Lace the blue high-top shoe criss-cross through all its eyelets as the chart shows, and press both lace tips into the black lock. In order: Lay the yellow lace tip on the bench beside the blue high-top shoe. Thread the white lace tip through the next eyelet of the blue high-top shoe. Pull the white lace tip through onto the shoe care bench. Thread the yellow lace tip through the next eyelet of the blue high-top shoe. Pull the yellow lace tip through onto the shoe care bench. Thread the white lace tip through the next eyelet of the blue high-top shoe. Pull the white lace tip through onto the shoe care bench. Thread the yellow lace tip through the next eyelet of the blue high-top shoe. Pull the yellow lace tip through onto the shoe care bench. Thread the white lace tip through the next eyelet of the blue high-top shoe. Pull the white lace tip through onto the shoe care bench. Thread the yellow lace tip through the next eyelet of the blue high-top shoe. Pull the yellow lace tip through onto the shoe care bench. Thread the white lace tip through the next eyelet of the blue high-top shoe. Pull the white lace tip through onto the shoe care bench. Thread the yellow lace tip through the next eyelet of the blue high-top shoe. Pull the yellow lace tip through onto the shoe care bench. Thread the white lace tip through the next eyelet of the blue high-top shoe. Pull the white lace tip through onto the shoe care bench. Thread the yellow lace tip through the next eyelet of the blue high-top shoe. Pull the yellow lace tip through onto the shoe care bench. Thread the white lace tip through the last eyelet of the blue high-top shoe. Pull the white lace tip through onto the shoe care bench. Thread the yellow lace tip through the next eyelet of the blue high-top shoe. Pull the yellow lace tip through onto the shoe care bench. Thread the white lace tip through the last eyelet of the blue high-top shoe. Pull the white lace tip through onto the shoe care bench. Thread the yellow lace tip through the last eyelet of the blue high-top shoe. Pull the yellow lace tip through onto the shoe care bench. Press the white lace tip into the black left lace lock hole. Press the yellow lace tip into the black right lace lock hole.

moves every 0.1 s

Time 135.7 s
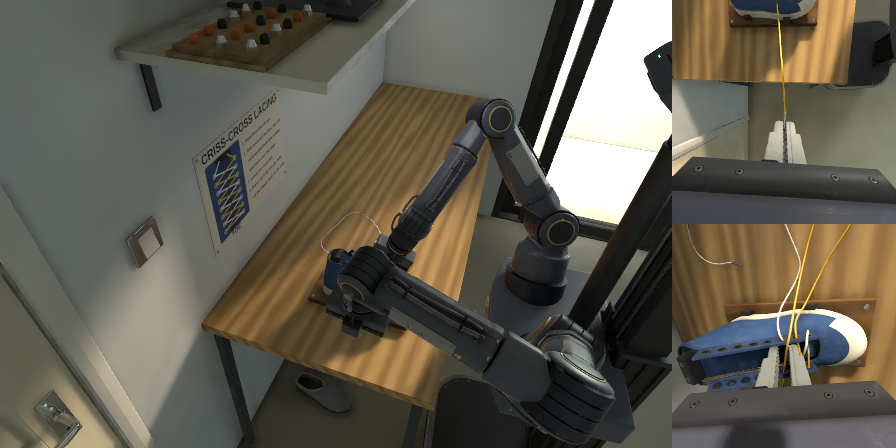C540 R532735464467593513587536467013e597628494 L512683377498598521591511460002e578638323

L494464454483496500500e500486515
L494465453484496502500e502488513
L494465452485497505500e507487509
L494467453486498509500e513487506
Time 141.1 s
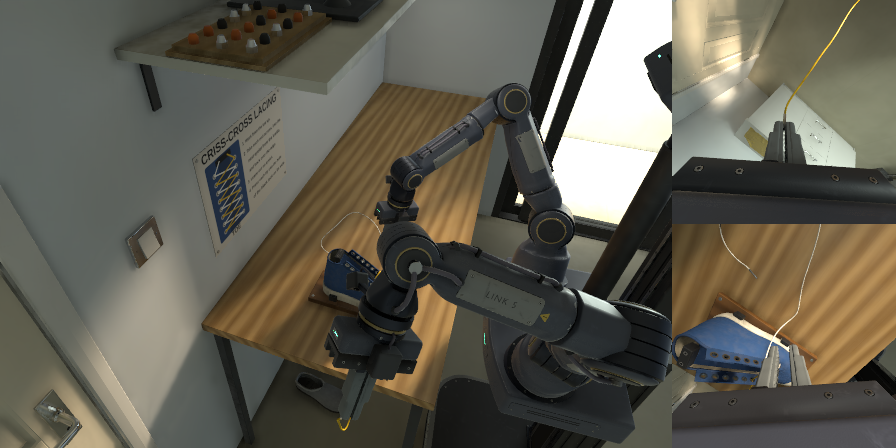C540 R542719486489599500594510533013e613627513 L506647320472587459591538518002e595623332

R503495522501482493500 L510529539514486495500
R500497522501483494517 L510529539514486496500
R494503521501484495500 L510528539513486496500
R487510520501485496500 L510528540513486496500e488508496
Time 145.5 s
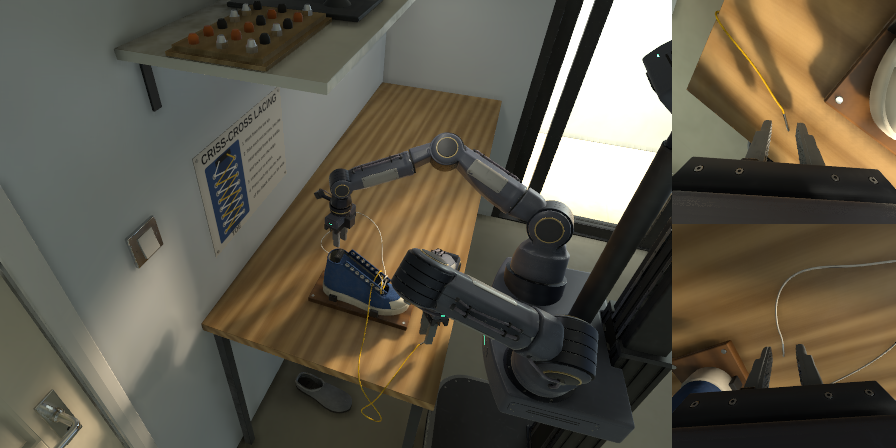C540 R507748513500600499557501582030e582666518 L564759427489596473484525595030e543655388

R501499499
R500498498 L500500498
hold
hold
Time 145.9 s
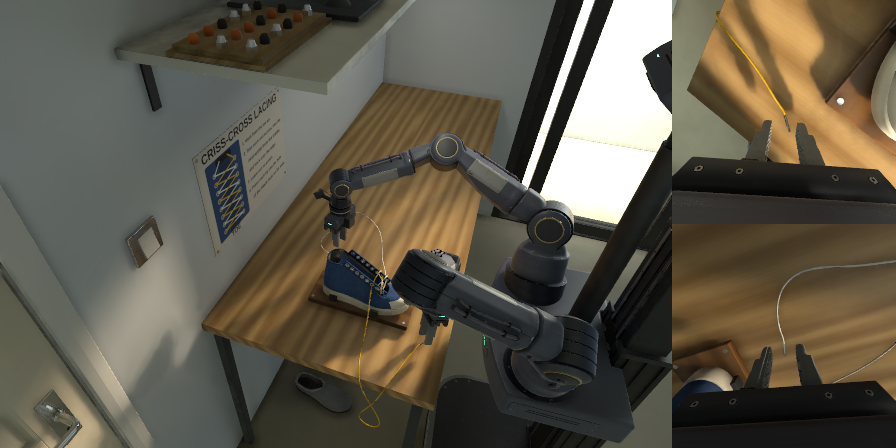C540 R506748512500600499557501582030e582666518 L564759427489596473484525595030e543655388

hold
R501499499
hold
hold
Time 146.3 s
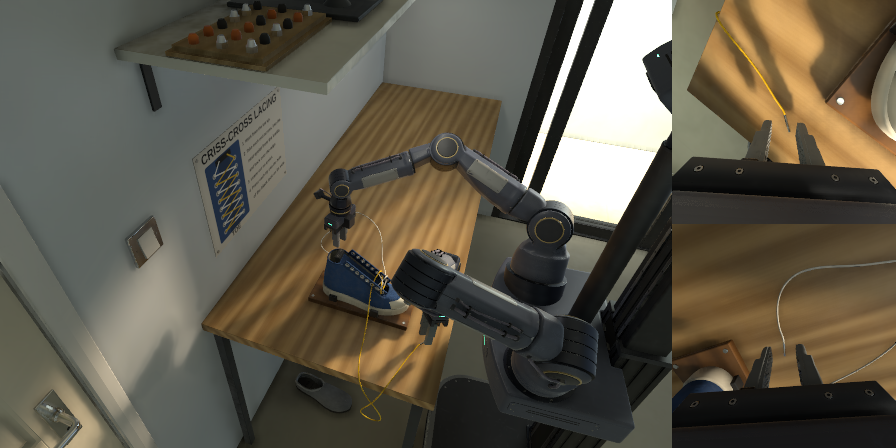C540 R506748512500600499557501582030e582666518 L564759427489596473484525595030e543655388

hold
hold
hold
hold
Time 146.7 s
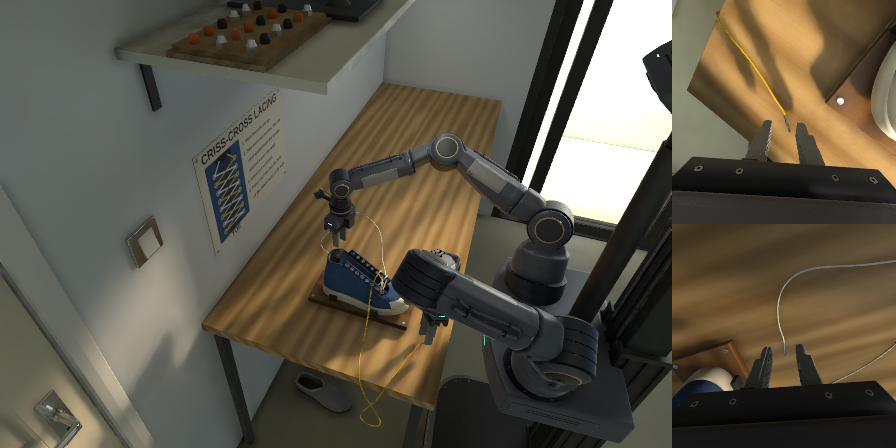C540 R506748512500600499557501582030e582666518 L564759427489596473484525595030e543655388

R502503499500500500494 L501496499
R503509498501501500500 L501493499
R505518496e499509503 L501487499
R506524495500501500500 L501481499
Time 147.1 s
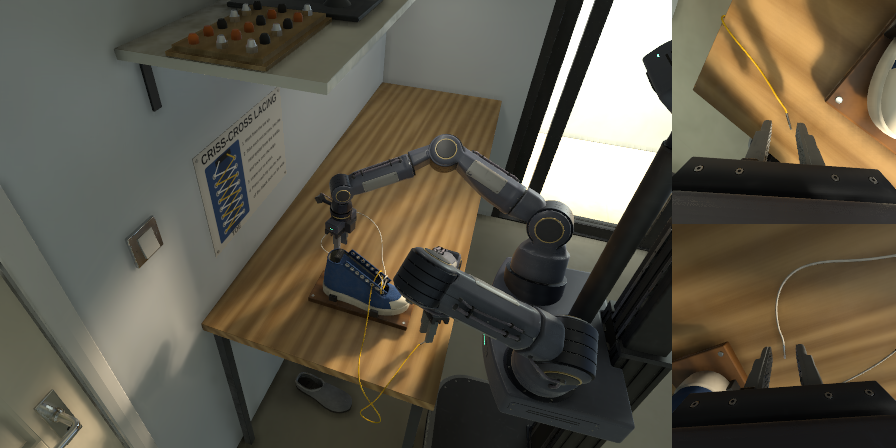C540 R508753511500600500558500582026e581667518 L564756427489596473484525595030e544653387

R506526495500501500500 L500476499
R505523495500501501494 L501474500
R504518497501501501500 L501474499
R502514499 L501477499e506489489
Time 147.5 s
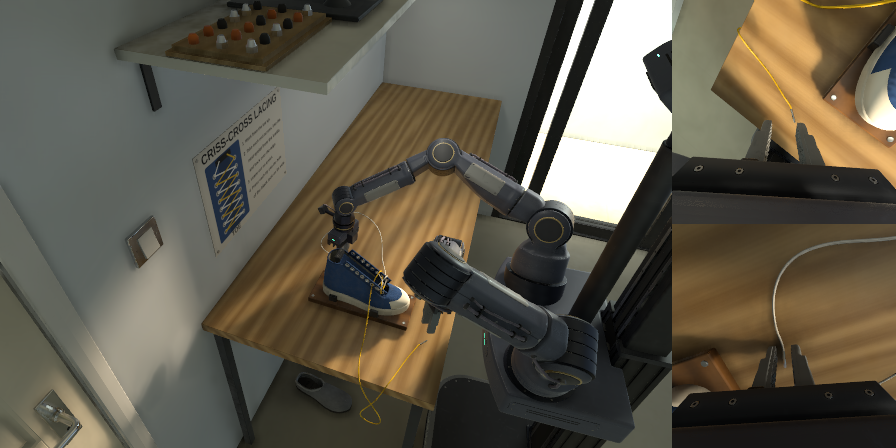C540 R509762510500600500559500581018e581671519 L564745427489596473484525595030e547646383

R501508499 L501484499
R501504499 L500490500
L501495500
R501500500
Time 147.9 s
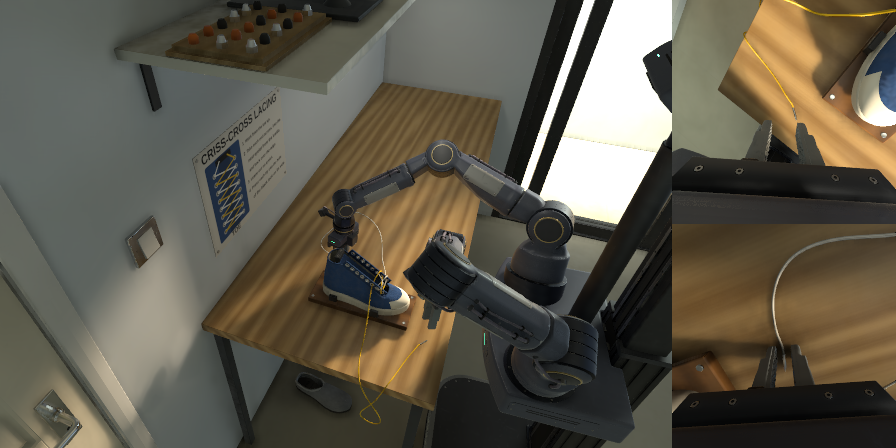C540 R509764510499600501559500581018e580672519 L564742427489596473484525595030e549644381

hold
R501500499500500500494
hold
hold
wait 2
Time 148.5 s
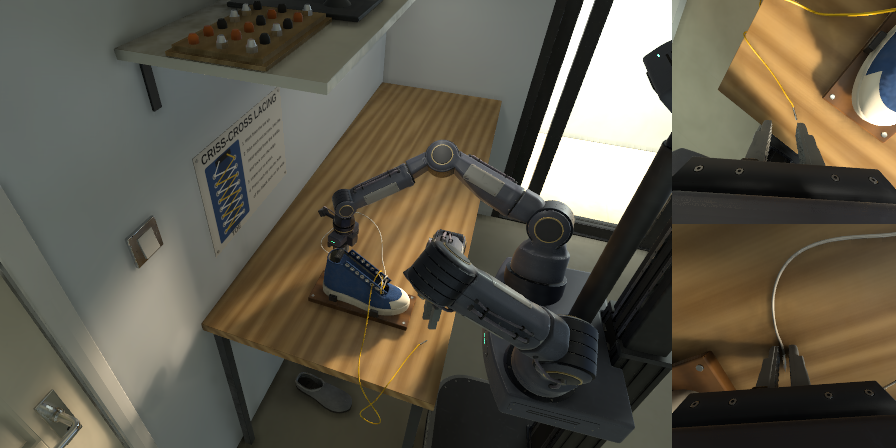C540 R509764510499600500559500581012e580672519 L564742427489596473484525595030e549644381

R501500500500500500496
hold
R501500500500500500497
hold
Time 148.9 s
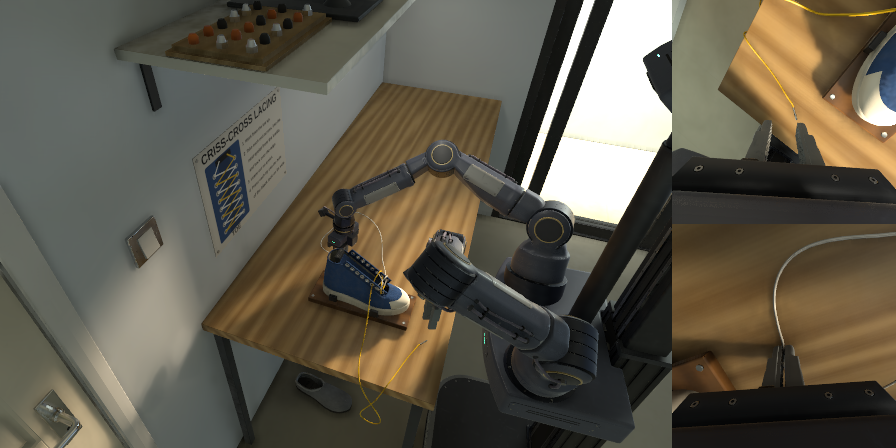C540 R509764510500600500559500581003e580672519 L564742427489596473484525595030e549644381

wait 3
R501494499500500500504 L498499499501501499500
R501488499 L493498499501504499500
R501478498500502501500 L486497498502508498500
R504471497500504501500 L481497497503512497500
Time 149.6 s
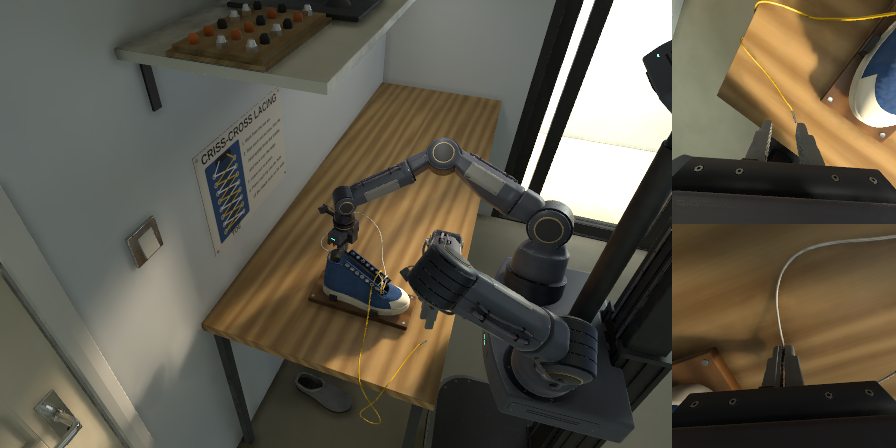C540 R509760510499600500560500580003e581669519 L561741427489596475490524597030e549644378

R507468494499507502500 L475496496504515496500
R510472490499510503500e513478505 L473496496505516496500e497506472
R513477487499514504500 L471496497505518496500e497508472
R516481486498517505500 L471496497505518496500e498509474
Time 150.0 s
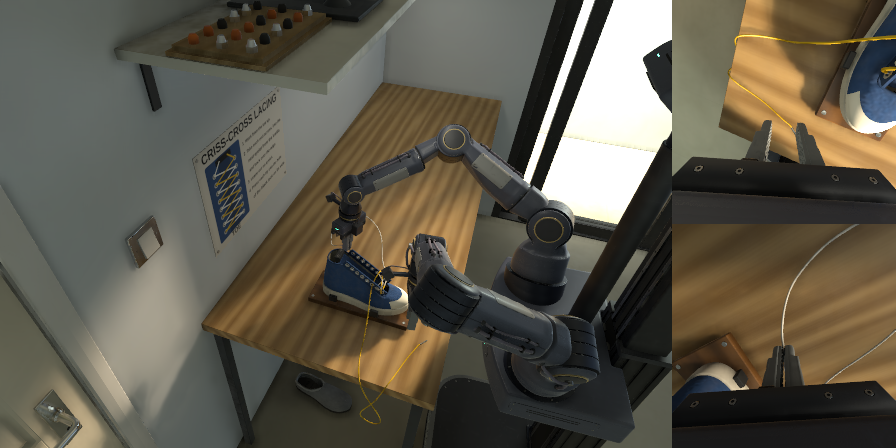C540 R513748506495600500570504571003e587659521 L550740426491598484513518598030e548645367

R517484486498518505500 L472495496505518496500e498510476
R518485486498518505500 L470495496505518496500e498510476
R518485484498518505500 L470496496505518495500
R517486485498518505500 L472496497505518496500
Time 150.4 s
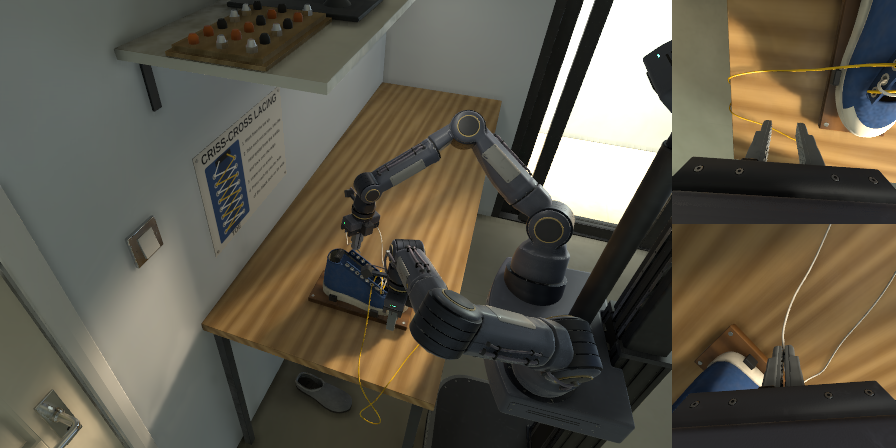C540 R520742500487599499585511551003e594649521 L538738425494600492539509592030e547649357

R517485486498518505500 L474496497505518497500
R517485486498518505500 L475496497505518498512
R517484485498518505500 L479496499505517500500
R517484485498519505500 L483496501506517503500
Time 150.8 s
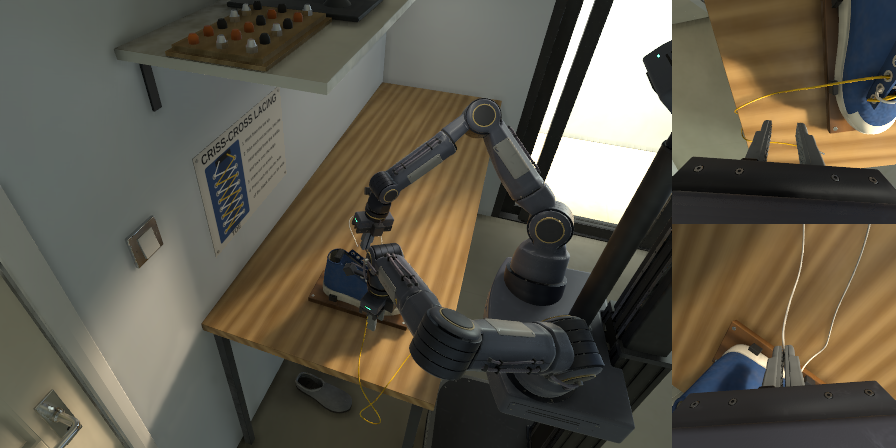C540 R526737495480598501594519527003e601638517 L527737424497600501560501580033e546653351

R518484485498519506500 L489497504508516506500e501508486
R518484486498519506500 L493498505509515508500
R518484486498518505500 L496498506509515508500
R518485486498518505500 L497498507509514509500
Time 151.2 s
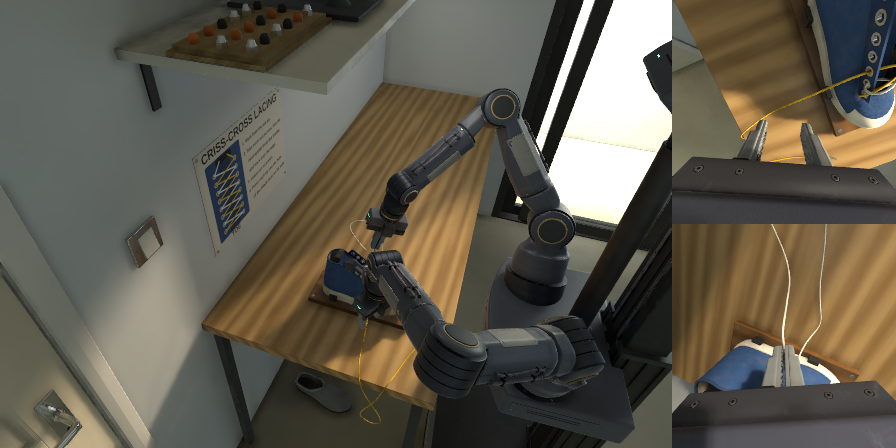C540 R533730488473596505596527501003e608629511 L524736426489598514577499564042e548655345

R517486487499518505500 L497498507509514509500
R517485486499518505500e514485487 L497498507510515509500
R514487484499516505500 L496497506510515509500
R509491482499515504500 L497498506510514509500e504512482
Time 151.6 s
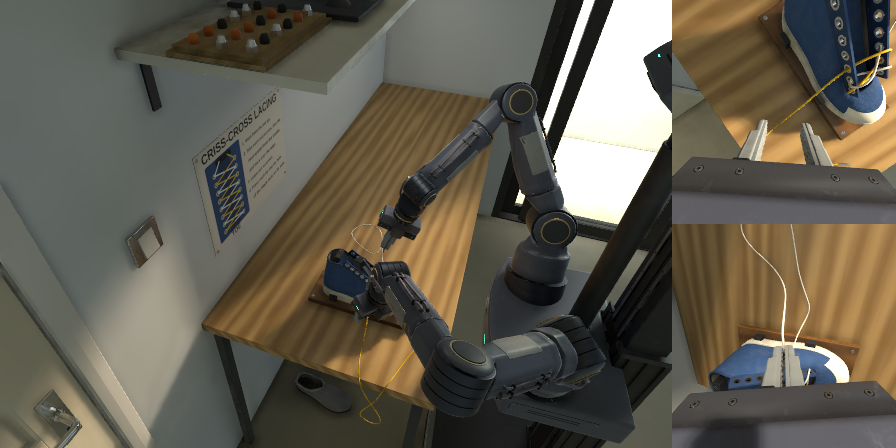C540 R539725483468594511591534477003e614622505 L522735429482594530588502547042e550657338

R501497478499511503500 L498497507509514509500e503514483
R493502475499507502500 L497497507509514509500
R486507473 L497497507509514509500
R483510471 L497497507510515509500
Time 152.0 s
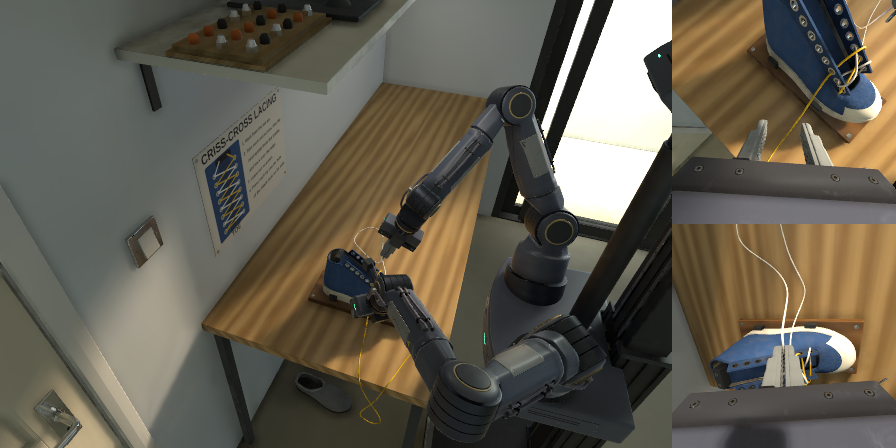C540 R537725473467593513587536466003e608622499 L520735431478586546595509529042e551663331

R484510475 L498497507510515509500
R488508480 L499497506509514509500
R493505488 L499497507509514509500
R496503494 L499496507510515509500
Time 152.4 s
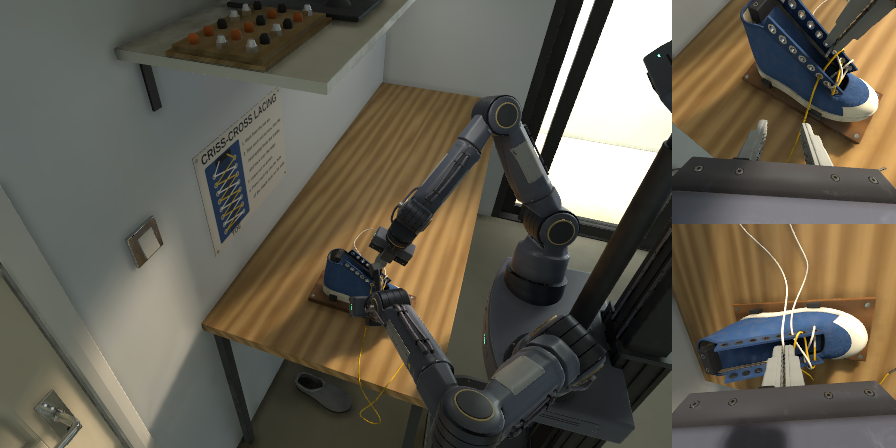C540 R531729464467593513587536466003e600625494 L519734434479576561598518511042e552671325

L499497507510515509500e502536486
L499496507509514509500e502539487
L499496506509514509500e503540489
L500496506509514509500e503542492
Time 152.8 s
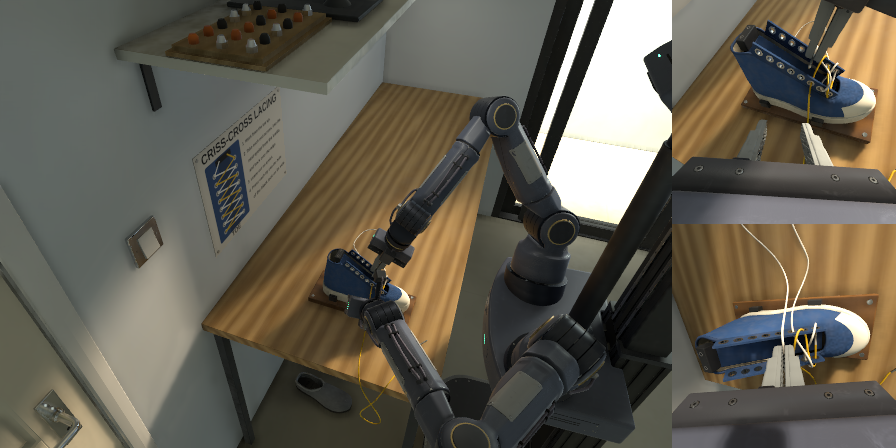C540 R530729464466593513587536467003e599626493 L518732437485565575595530494042e553686320

L500497506510514509500e504545495
L500497506510515510500e504548499
L500497506509515510500
L500497506509515509500
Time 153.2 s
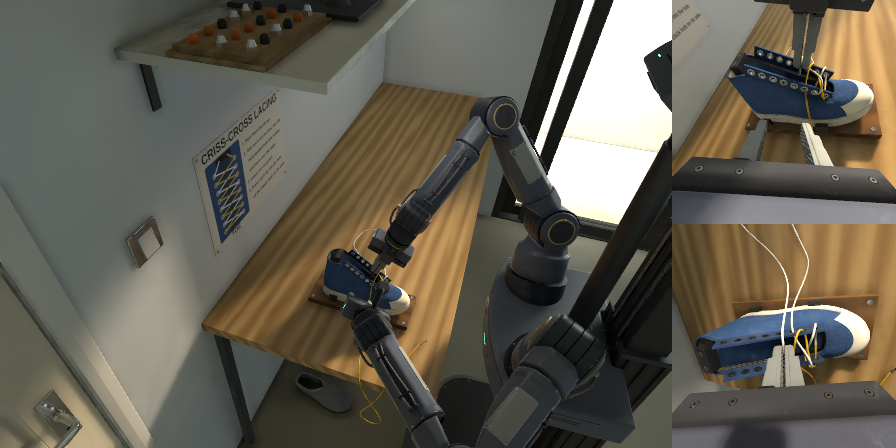C540 R530729464466593513587536467003e599626493 L518731439494552585588544480042e555704319

L501498508508513508500
L503501509507511507500
L504503511506509506500
L505505512504506504500
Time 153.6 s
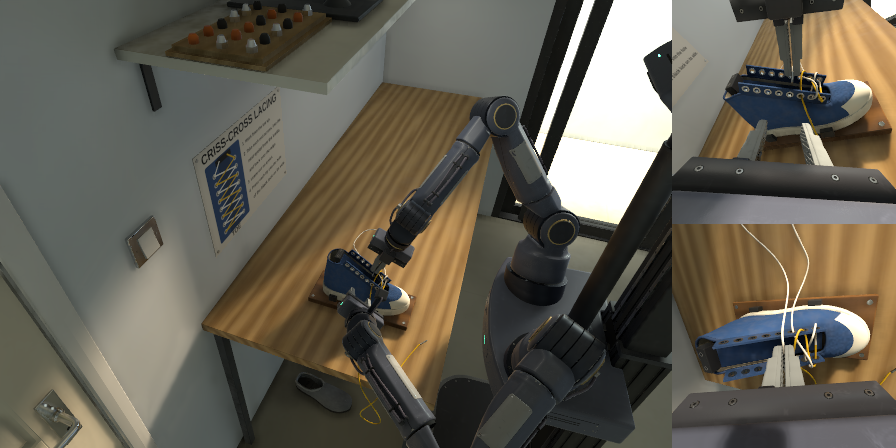C540 R530729464466593513587536467003e599626493 L519732442504543590579554471042e555717322

L504506511502503502500
L504505508
L503502504
L502500502
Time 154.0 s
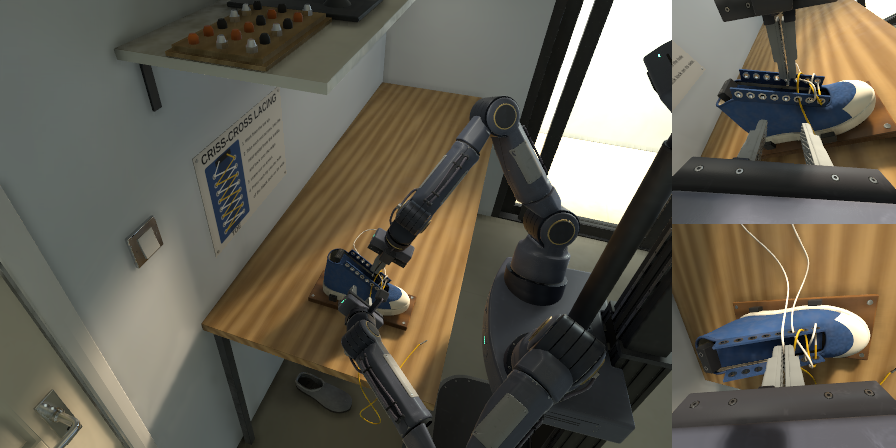C540 R530729464466593513587536467003e599626493 L520734446505541591577556470042e555719325

hold
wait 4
R502500501
hold
hold
